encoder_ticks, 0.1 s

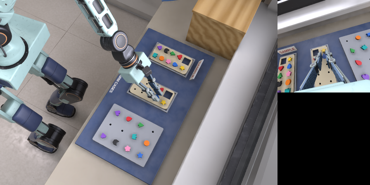R joints -45 34 -39 122 121 7 87, 589 62 67, 59 -8 -81, -14 -99 0, 16. Torso joints 299. Camera 672 -401 1098, -13 39 -91, 94 35 2
1531,2434,1599,3435,3422,2126,3033,16,299

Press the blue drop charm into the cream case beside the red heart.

1532,2436,1599,3435,3422,2129,3031,0,299
